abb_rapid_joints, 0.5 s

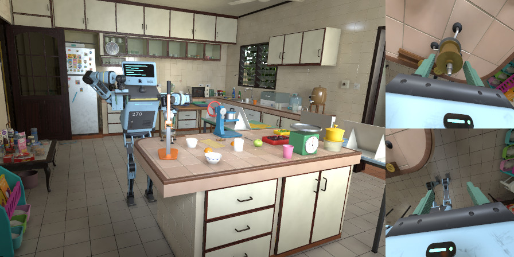R joints 16 134 46 123 140 -85 54, 339 -236 322, 0 1 -100, 0 -100 -1, 79. L joints 130 27 -94 85 -80 93 -112, 561 131 162, 0 1 -100, 17 -99 -1, 69. Torso joints 384. Base. Camera 2629 -630 603, -88 42 -21, 42 91 3
T_ROB_R: MoveAbsJ [16.0,134.0,45.7,123.0,139.9,-85.1,54.2], vmax, fine, tool0;
T_ROB_R: g_MoveTo 79.0;
T_ROB_L: MoveAbsJ [129.9,26.6,-93.6,84.8,-80.4,92.8,-112.0], vmax, fine, tool0;
T_ROB_L: g_MoveTo 68.7;
Set_torso [383.8];
Set_base [0.0,0.0,0.0];

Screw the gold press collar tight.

T_ROB_L: MoveAbsJ [131.7,26.6,-96.3,84.9,-78.4,90.9,-51.9], vmax, fine, tool0;
